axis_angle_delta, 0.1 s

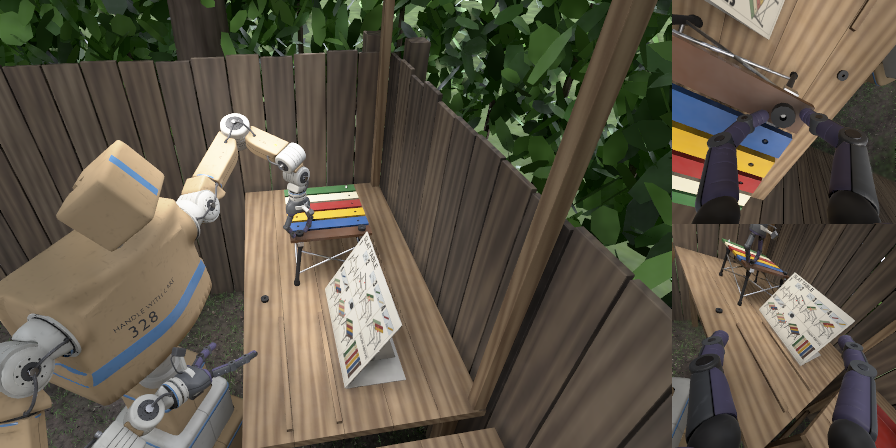R 274 2 292, 23 95 -22, 91 -13 39, 126, tips 0 -74 146, 0 74 147. L 205 560 239, 0 0 -100, -50 -87 0, 36, tips 0 27 146, 0 -26 147. Base. Camera 725 -501 1151, -27 75 -60, 94 34 1

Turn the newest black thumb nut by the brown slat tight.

right position: 0.0 0.0 0.0
left position: -0.1 0.0 -0.1; rotation: -0.01 0.10 -1.00 0.2; gripper: 2.6; thumb: 0.0 -0.5 0.0; index: 0.0 0.5 0.0
base: 0.0 0.0 0.0
